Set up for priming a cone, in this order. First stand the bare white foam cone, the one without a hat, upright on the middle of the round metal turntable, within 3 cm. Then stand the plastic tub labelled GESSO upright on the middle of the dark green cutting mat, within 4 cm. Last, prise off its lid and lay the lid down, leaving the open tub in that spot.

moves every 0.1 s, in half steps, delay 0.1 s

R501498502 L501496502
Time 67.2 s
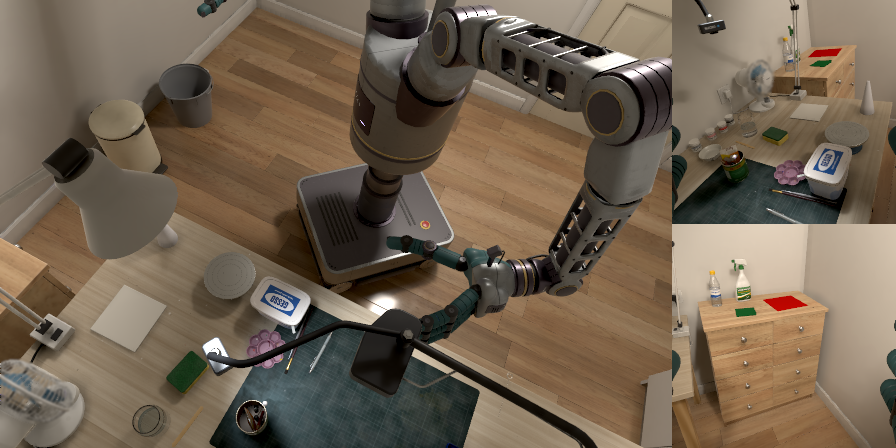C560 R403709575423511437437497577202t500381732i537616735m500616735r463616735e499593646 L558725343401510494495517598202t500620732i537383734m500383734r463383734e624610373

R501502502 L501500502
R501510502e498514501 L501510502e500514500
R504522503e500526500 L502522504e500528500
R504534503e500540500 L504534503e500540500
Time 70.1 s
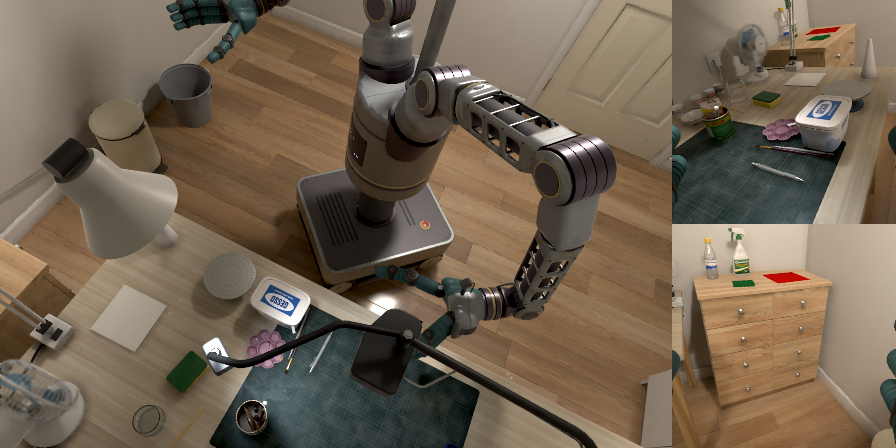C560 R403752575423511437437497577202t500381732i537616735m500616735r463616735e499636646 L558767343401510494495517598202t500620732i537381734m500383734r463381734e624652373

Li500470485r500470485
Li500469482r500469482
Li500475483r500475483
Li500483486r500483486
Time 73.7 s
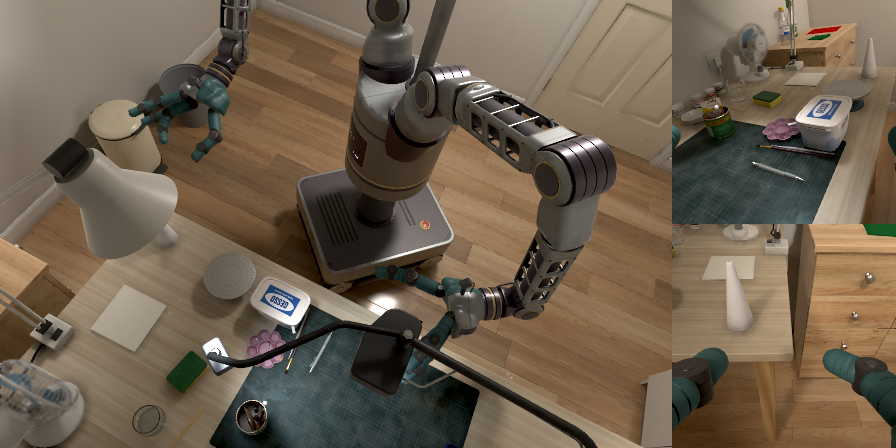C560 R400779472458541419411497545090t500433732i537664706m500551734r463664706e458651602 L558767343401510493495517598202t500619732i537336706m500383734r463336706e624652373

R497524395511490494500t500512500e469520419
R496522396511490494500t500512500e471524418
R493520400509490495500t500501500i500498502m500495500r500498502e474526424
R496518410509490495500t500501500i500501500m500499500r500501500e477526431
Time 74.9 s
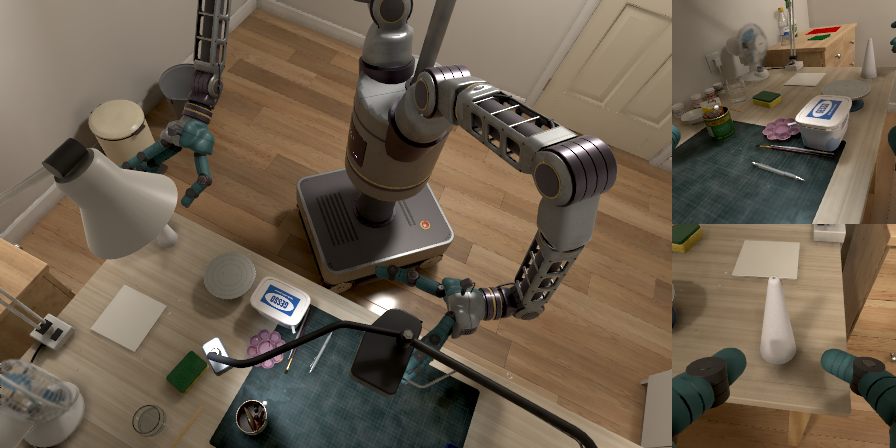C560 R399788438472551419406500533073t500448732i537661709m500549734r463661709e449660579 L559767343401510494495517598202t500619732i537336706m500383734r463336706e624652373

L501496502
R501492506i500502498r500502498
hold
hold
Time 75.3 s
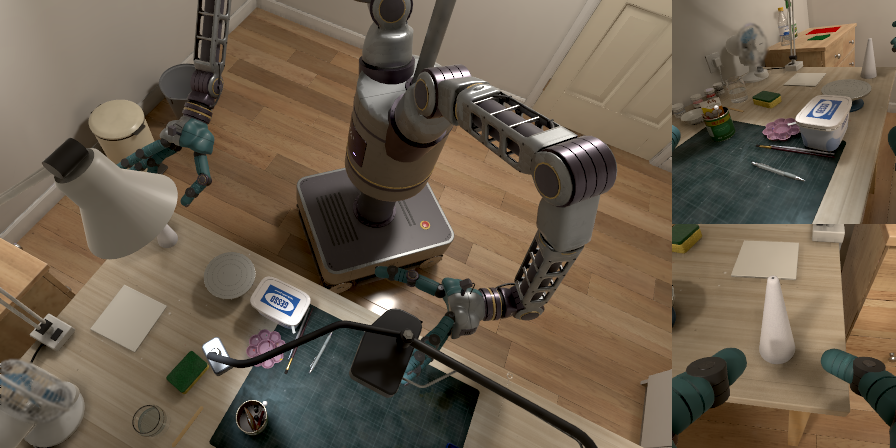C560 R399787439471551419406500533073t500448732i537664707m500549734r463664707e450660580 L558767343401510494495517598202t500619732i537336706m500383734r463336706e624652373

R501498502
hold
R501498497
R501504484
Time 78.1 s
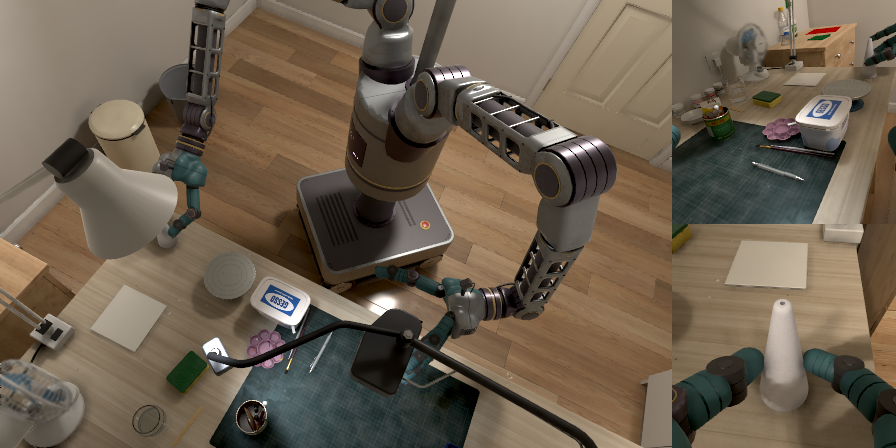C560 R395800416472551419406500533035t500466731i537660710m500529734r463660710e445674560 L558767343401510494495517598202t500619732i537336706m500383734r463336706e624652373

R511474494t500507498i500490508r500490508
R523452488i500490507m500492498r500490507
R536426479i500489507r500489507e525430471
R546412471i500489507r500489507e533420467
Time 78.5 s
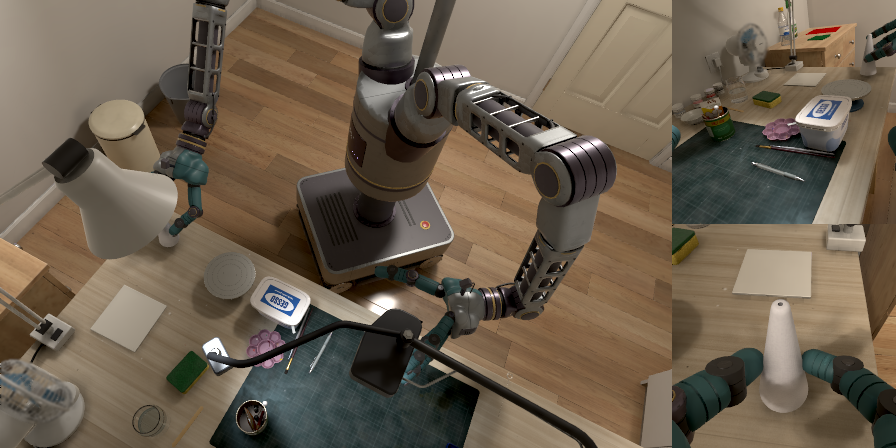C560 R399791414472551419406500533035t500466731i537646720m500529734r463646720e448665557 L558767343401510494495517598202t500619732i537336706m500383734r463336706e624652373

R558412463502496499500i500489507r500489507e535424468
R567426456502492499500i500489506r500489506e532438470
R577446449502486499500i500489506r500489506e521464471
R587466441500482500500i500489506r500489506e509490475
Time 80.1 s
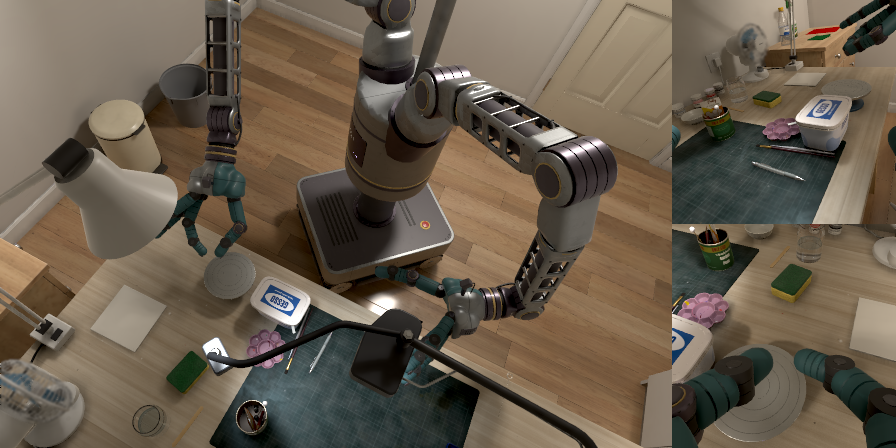C560 R438775387493553416400500509019t500474732i537664706m500522734r463664706e454655544 L559767343401510494495517598202t500619732i537336706m500383734r463336706e624652373

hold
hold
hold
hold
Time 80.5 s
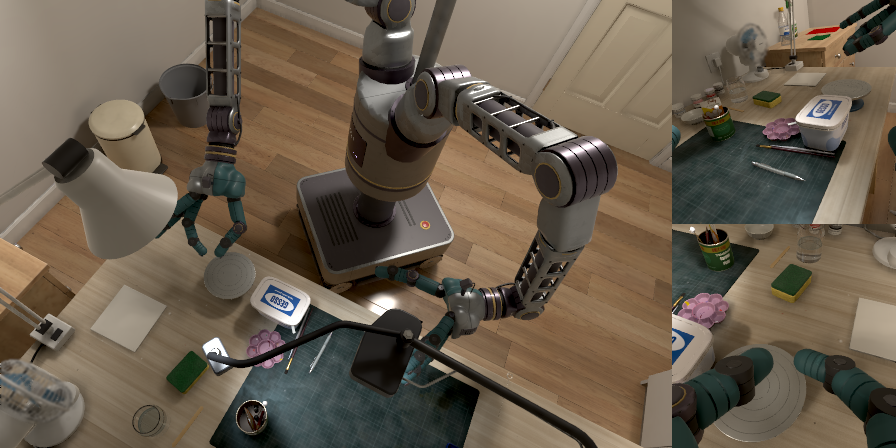C560 R438775387493553416400500508019t500475732i537664706m500522734r463664706e454655544 L559767343401510494495517598202t500619732i537336706m500383734r463336706e624652373

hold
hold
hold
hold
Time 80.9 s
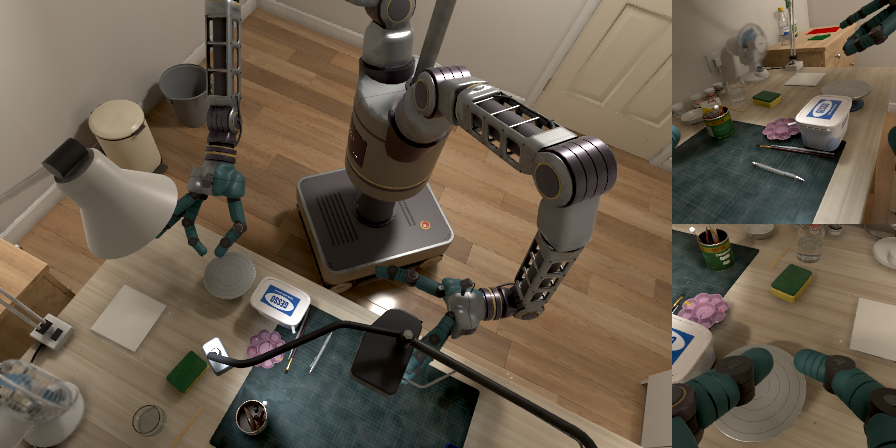C560 R438775387493553416400500509019t500475732i537664706m500522734r463664706e454655544 L559767343401510494495517598202t500619732i537336706m500383734r463336706e624652373

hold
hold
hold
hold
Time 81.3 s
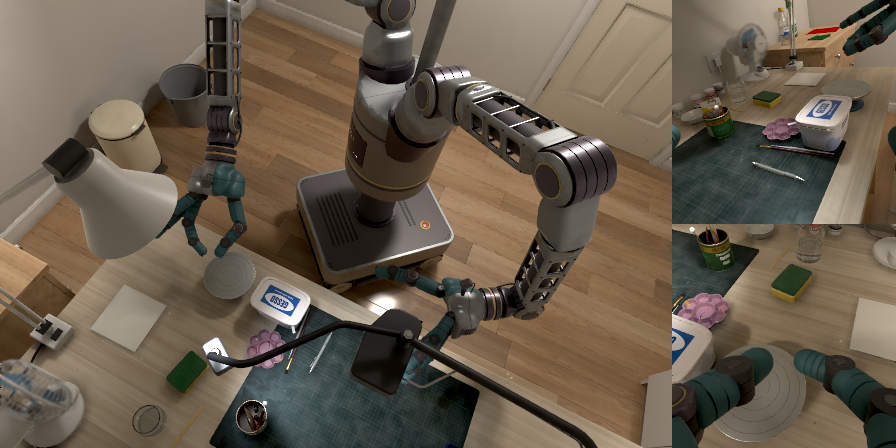C560 R438775387493553416400500509019t500475732i537664706m500522734r463664706e454655544 L559767343401510494495517598202t500619732i537336706m500383734r463336706e624652373

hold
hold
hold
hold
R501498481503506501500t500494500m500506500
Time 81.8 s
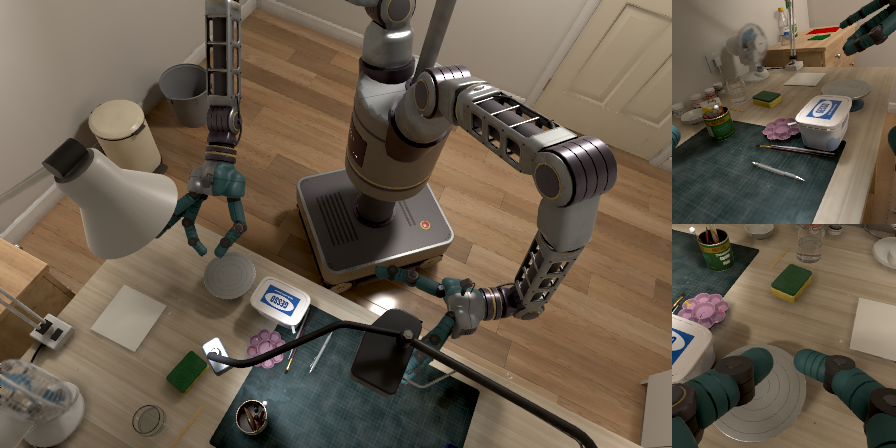C560 R438775387493553416400500509019t500475732i537664706m500522734r463664706e454655544 L559767343401510494495517598202t500619732i537336706m500383734r463336706e624652373

R501500459504514500500t500489500m500512500
R504498442505518502500t500484500m500516500e566454380
R501498441508520503500t500482500m500518500e579454375 L503498501
R499498442508520503500t500481500m500518500e589458372
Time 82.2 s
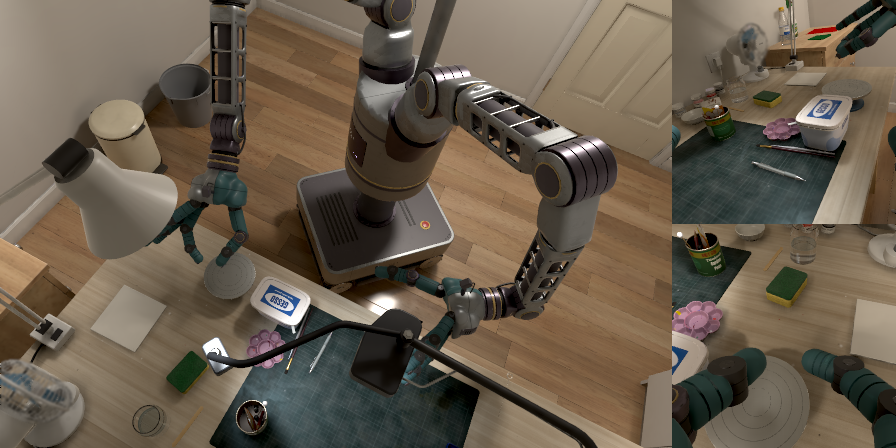C560 R438776378486555418401500517045t500463732i537664706m500535734r463664706e464648525 L558767343401510494495517598202t500619732i537336706m500383734r463336706e624652373

R501496445506520503500t500481500m500518500e594464377
R502496452507518505500t500484500m500515500e603466378
R501498454507518505500t500490500e618470375 L500496504
R501498454506518503500e628480374
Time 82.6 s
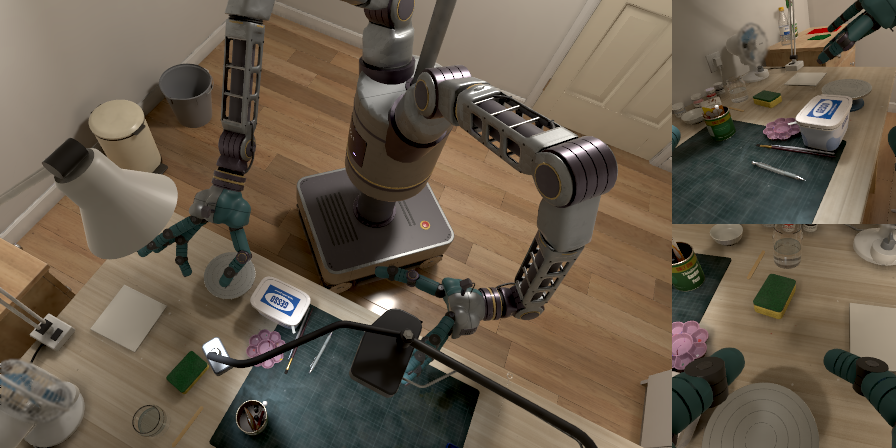C560 R438777366477559422404499528086t500442732i537664706m500556734r463664706e481642504 L559767343401510493495517598202t500619732i537336706m500383734r463336706e624652373

R499498451506518503500e637492374 L501496502
R498496449507520505500e644504378
R501496445507520505500e645518384
R501504436507522505500e650542381
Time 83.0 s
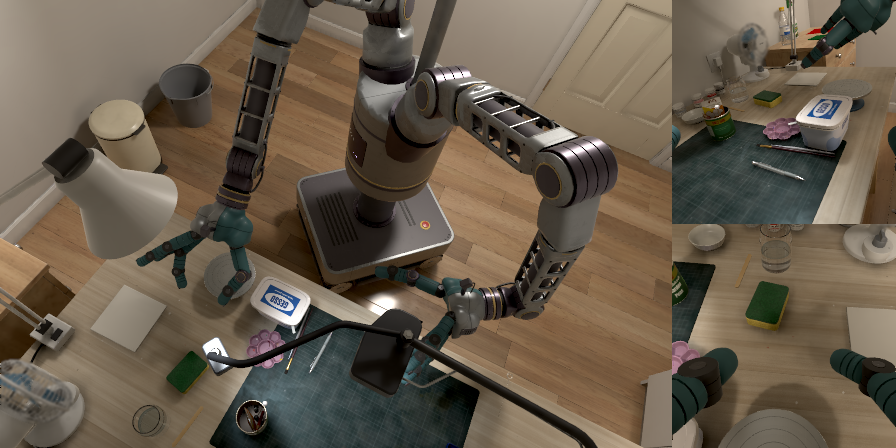C560 R437778356468562428408498538091t500439732i537664706m500559734r463664706e504643483 L559767343401510493495517598202t500619732i537336706m500383734r463336706e624652373

R500514423508526507500e651572378
R503528415506526508500e639600385
R507540418504522507500e613618401
R504550430504518507500
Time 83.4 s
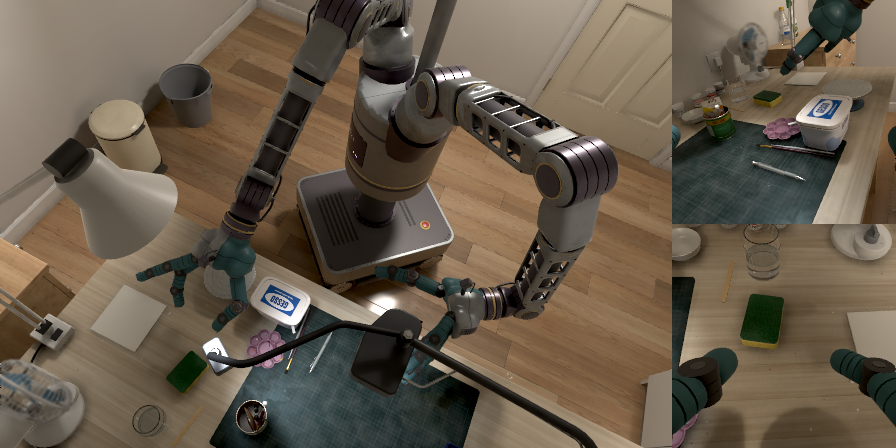C560 R437783339458566437414495552091t500439732i537664706m500559734r463664706e524658465 L559767343401510493495517598202t500619732i537336706m500383734r463336706e623652373

R504554439501516506500
R504548455498512505500e536604456
R505534470498506505500e518576475
R501516484
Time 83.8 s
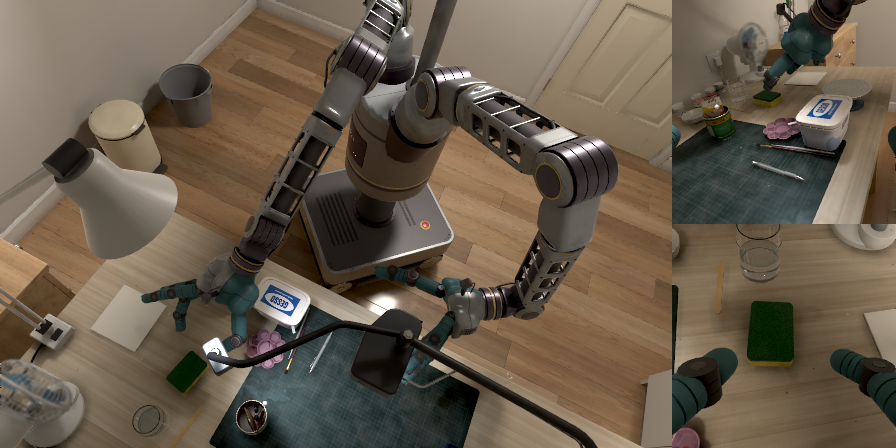C560 R437794328451566443420492559091t500439732i537664706m500559734r463664706e530676457 L559767343401510493495517598202t500619732i537336706m500383734r463336706e624651373

R502506495
hold
hold
hold
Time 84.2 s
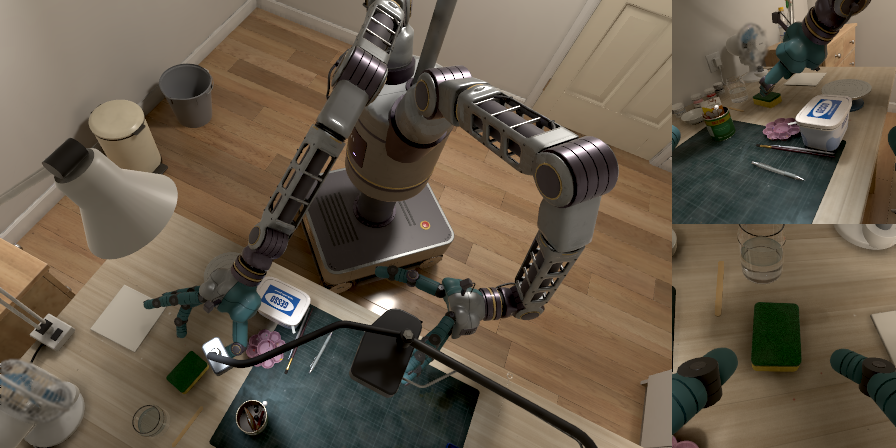C560 R438796326450566443420491560091t500439732i537664706m500559734r463664706e531679456 L559767343401510494495517598202t500619732i537336706m500383734r463336706e624652373

hold
R498510496
R495526491
R494538488e473558496
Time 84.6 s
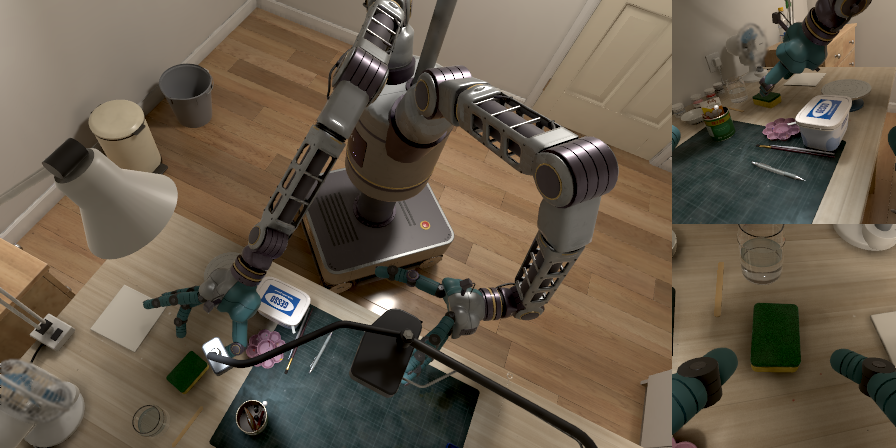C560 R437798325450566443420491560091t500439732i537664706m500559734r463664706e529682455 L559767343401510494495517598202t500619732i537336706m500383734r463336706e624652373

R494536488498498501500e470556498
R495534487e471556501
R496534488
R497530490
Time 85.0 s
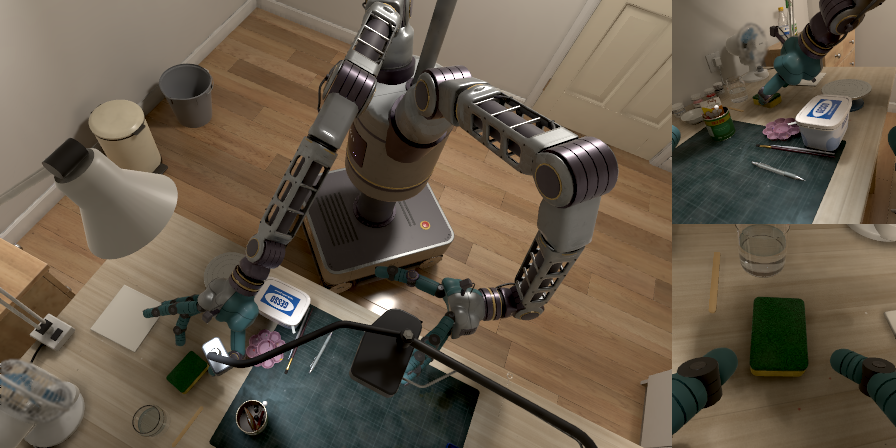C560 R435807322450566443420491559091t500439732i537664706m500559734r463664706e524692456 L558767343401510494495517598202t500619732i537336706m500383734r463336706e624652373

R496520493498498501500
R499510498
hold
hold
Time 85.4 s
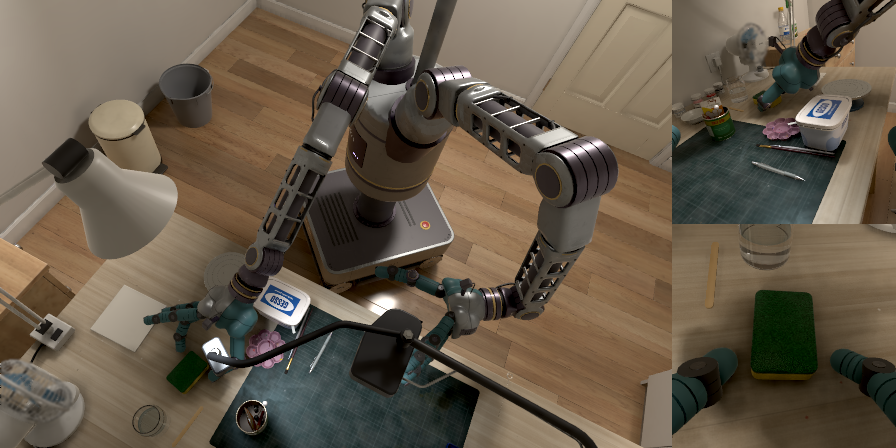C560 R434811320451565443420491559091t500439732i537664706m500559734r463664706e522697456 L559767343401510494495517598202t500619732i537336706m500383734r463336706e624652373

hold
hold
R504496503
R504494500
hold
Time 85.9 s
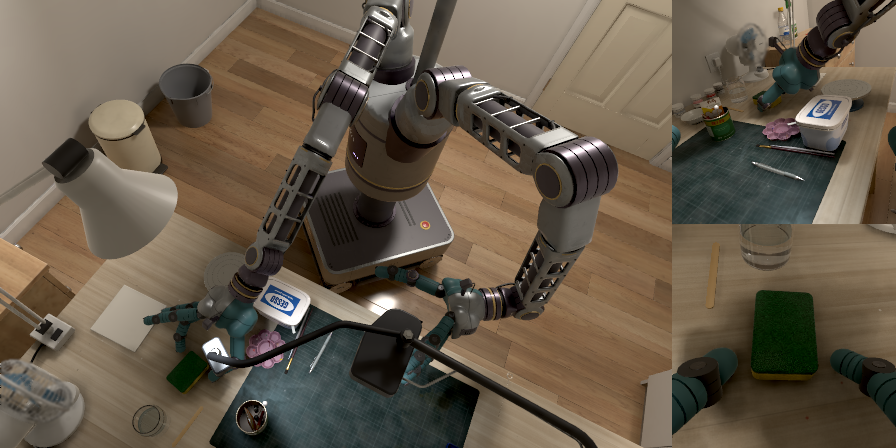C560 R435811320451565442420491559091t500439732i537664706m500559734r463664706e523697456 L559767343401510494495517598202t500619732i537336706m500383734r463336706e624652373

R504496503
hold
hold
R503496505t500506500m500495500
R502496508t500511500m500489500
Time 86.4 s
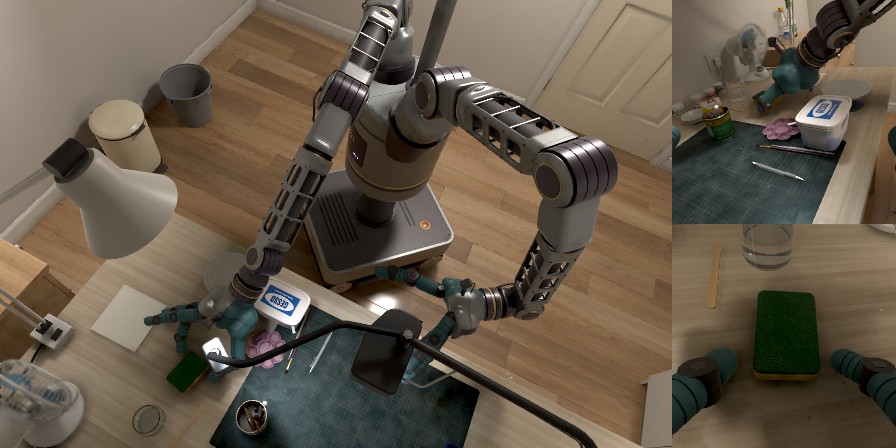C560 R435811320451565442420491559091t500439732i537664706m500559734r463664706e523697455 L559767343401510494495517598202t500619732i537336706m500383734r463336706e624652373

Rt500512500m500488500
Rt500512500m500488500
Rt500512500m500488500
Rt500513500m500488500
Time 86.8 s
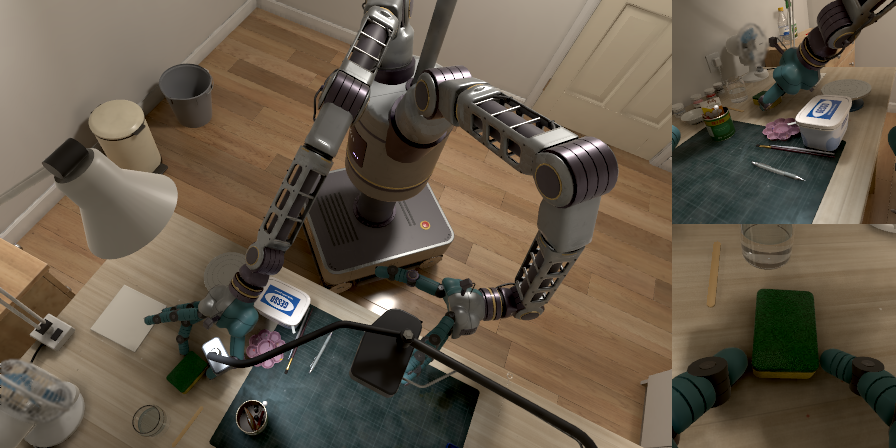C560 R435811320451565442420491559065t500452732i537664706m500545734r463664706e523697455 L559767343401510494495517598202t500619732i537336706m500383734r463336706e624652373

Rt500504499i500499501m500496499r500499501
Rt500510497i500492506m500486496r500492506
Rt500516495i500490508m500476493r500490508
Rt500517495i500490508m500475493r500490508
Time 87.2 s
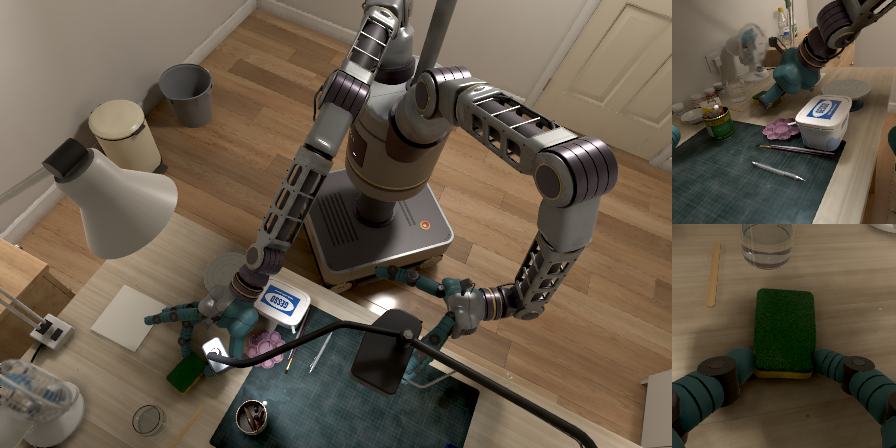C560 R435811320451565442420491559047t500460731i537659710m500535733r463659710e523697455 L559767343401510494495517598202t500619732i537336706m500383734r463336706e624652373

Rt500514496i500490508r500490508
Rt500512497i500490507m500485495r500490507
Rt500508499i500489507m500491498r500489507
Rt500504500i500489507m500496500r500489507
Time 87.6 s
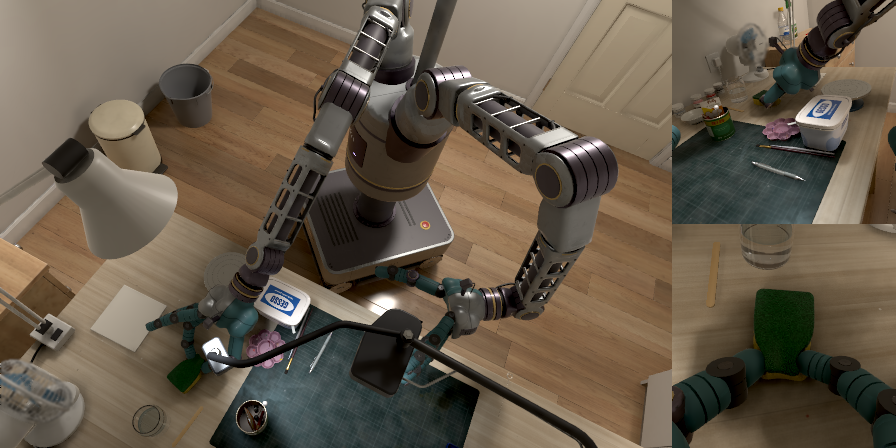C560 R435811320451565442420491559026t500470729i537647720m500524731r463647720e523697455 L559767343401510494495517598202t500619732i537336706m500383734r463336706e624652373

Rt500502501i500489506m500498501r500489506
R502492504t500502500i500489506m500499500r500489506
R503474505t500502500i500490505m500499500r500490505
R505450509t500502500i500499501m500499500r500499501
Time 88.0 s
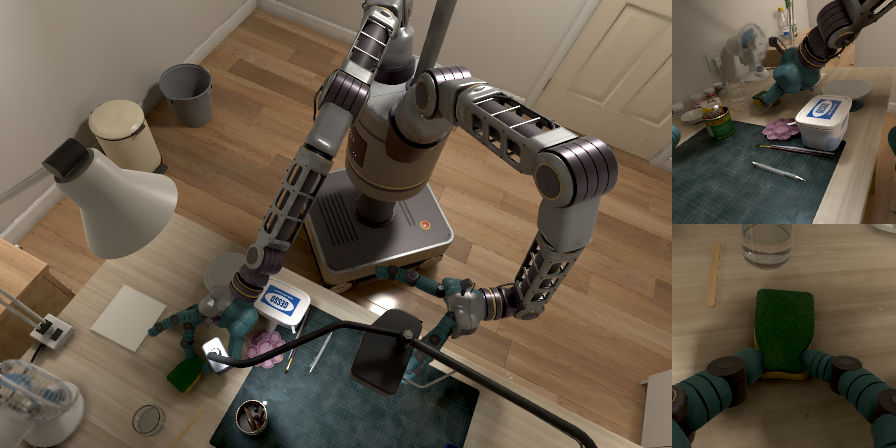C560 R435811320451565442420491559033t500467731i537633728m500529733r463633727e524695455 L559767343401510494495517598202t500619732i537336706m500383734r463336706e624652373

R507430514500498500500i500507497m500498500r500507497
R508426525502496499500t500502500i500513493m500498500r500513493
R508426545502494499500i500513492r500513492
R507428566502492499500t500502499i500512492m500497499r500512492
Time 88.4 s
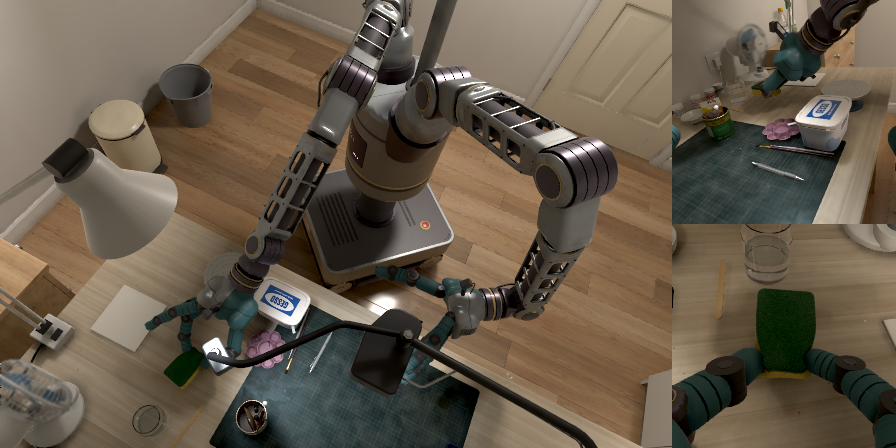C560 R436797324452565441418491557038t500466732i537640724m500532735r463640724e527678457 L559767343401510494496517598202t500619732i537336706m500383734r463336706e624652373

R512432584502488499500i500510493m500497499r500510493
R513438595504486498500i500508494r500508494
R511444594504488498500i500507495r500507495e496404540
R509450586504490498500t500502500i500505496r500505496e484416542
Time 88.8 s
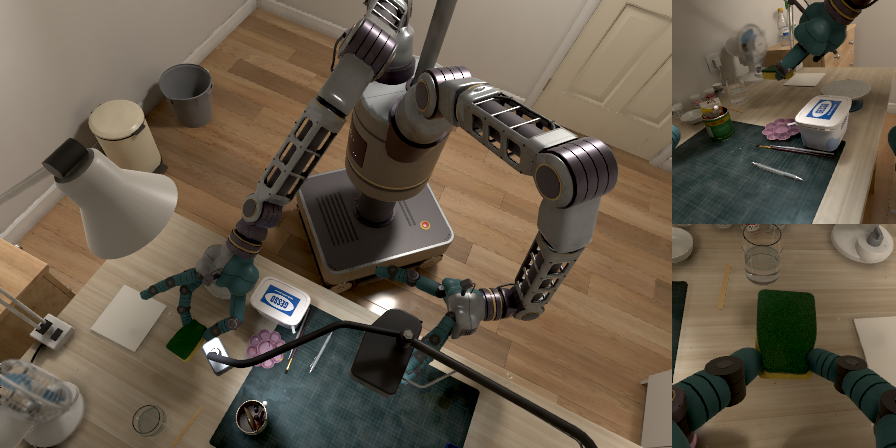C560 R438783341457564436414491549040t500465732i537653716m500534735r463653716e535656463 L559767343401509494496517598202t500619732i537336706m500383734r463336706e624652373

R508466563504492498500i500504497r500504497e478440536
R507478544504494498500i500503498r500503498
R504490521
Ri500501499r500501499
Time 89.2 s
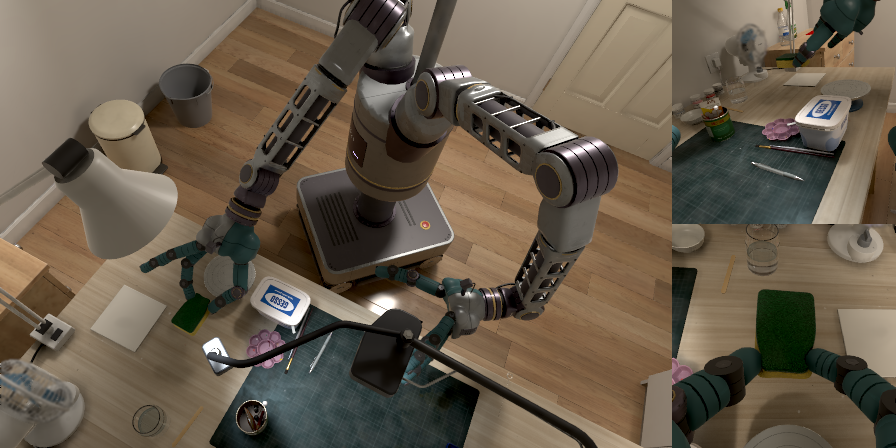C560 R439776353461564434411491545041t500464733i537658711m500534735r463658711e534646468 L558767343401510494496517598202t500619732i537336706m500383734r463336706e624652373

hold
R502496504i500501499r500501499
hold
R502506504e493514499 L502506504e501516497
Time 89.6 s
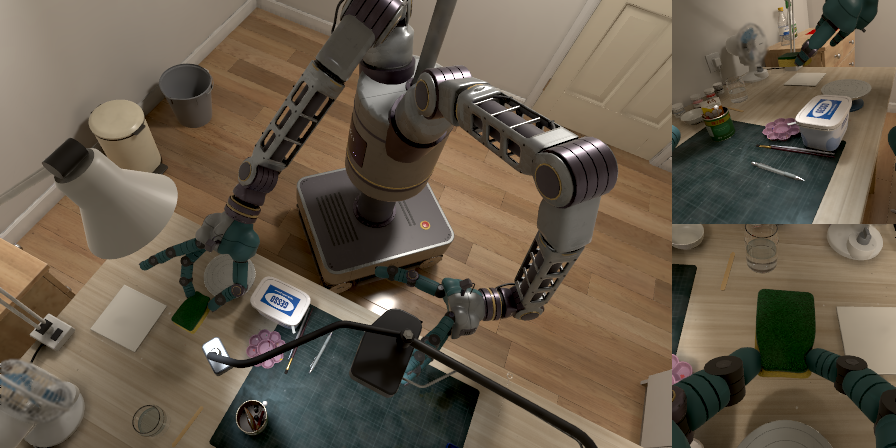C560 R439776353461565435411491545041t500464733i537659711m500534735r463659711e533646468 L558767343401510494495517598202t500619732i537336706m500383734r463336706e624652373

R501524502e493532499 L502522504e501534497
R502540504e495546498 L501538502e500548496
R503540501500500500500e499548498 L501538502e500550496
R503526501e499540498 L501528502e499542498
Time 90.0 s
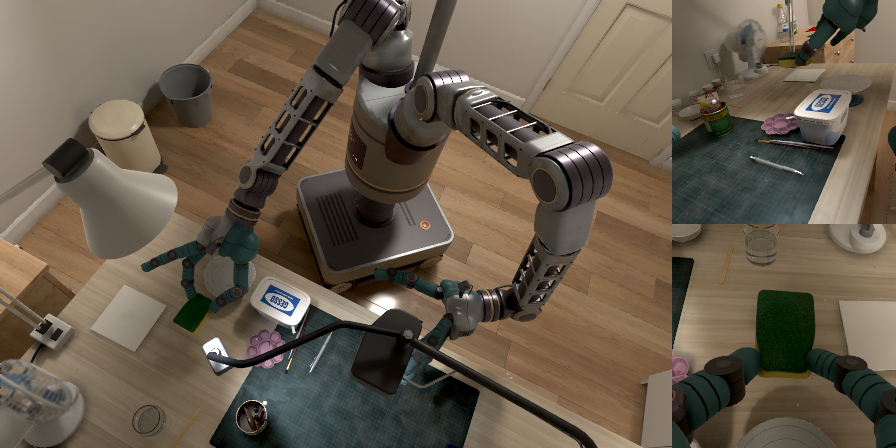C560 R439783353461565435411491545041t500464733i537660710m500534735r463660710e532653468 L558774343401510494495517598202t500619732i537336706m500383734r463336706e624659373

R502510504e497524499 L502514504
R502498504e497510499
Re495504498
hold
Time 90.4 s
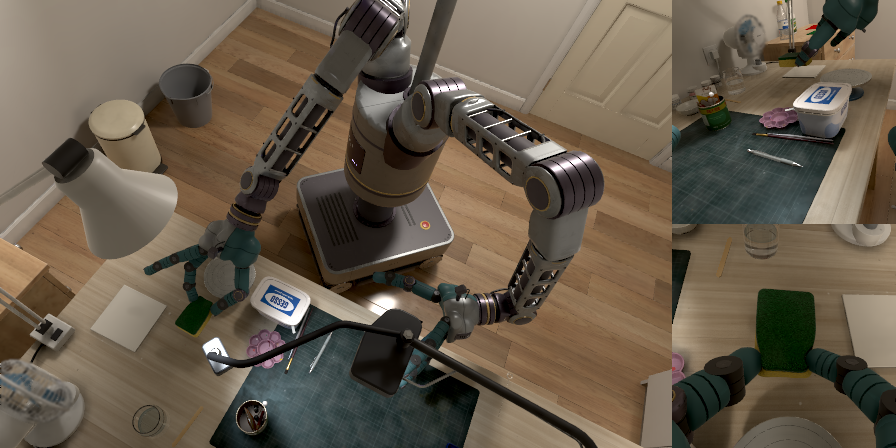C560 R439786353461565435411491545041t500464733i537660710m500534735r463660710e533655469 L559777343401509494495517598202t500619732i537336706m500383734r463336706e624661373

hold
R504494525500498500500 L501496502
R507490553
R509484581498496501500
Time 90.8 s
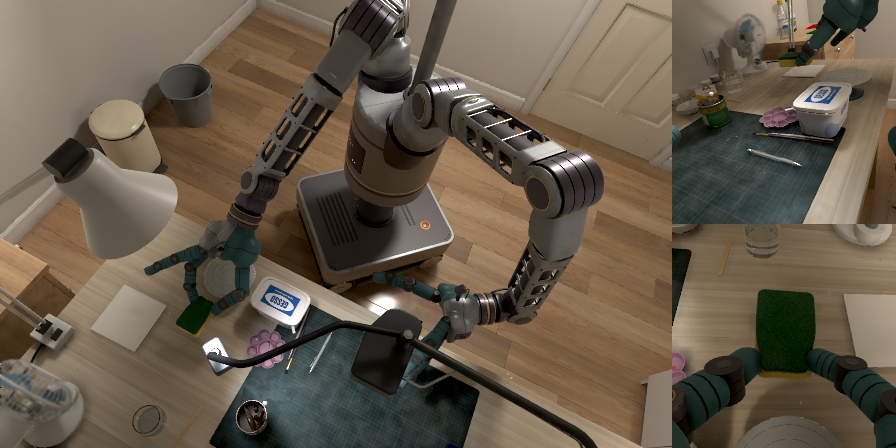C560 R439786356461565435411491544041t500464733i537659710m500534735r463659710e535653469 L558777343401510494495517598202t500619732i537336706m500383734r463336706e623661373

R512484597498494501500
R512482609500494500500e511458526
R513484611500494500500
R512482613502494499500
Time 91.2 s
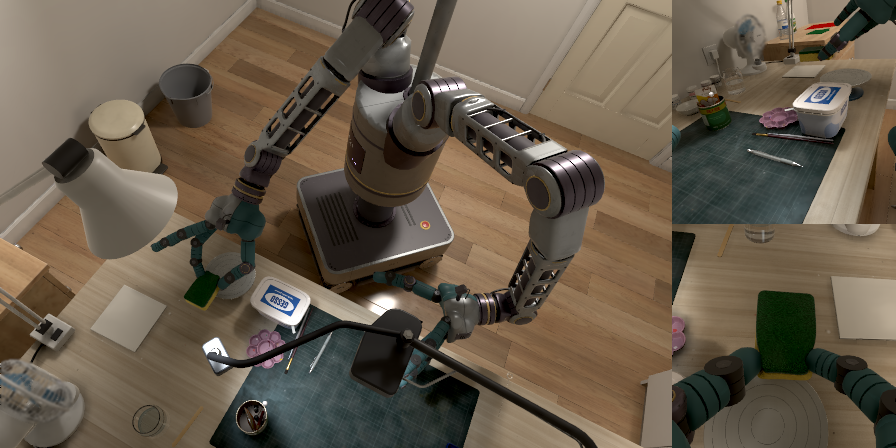C560 R442782376463564432409491541041t500464733i537659711m500534735r463659710e541644474 L559777343401509494496517598202t500619732i537336706m500383734r463336706e624662373

R513484612501494497500
R514486612501494497500
R510492614502494499500
R507496613504494498500
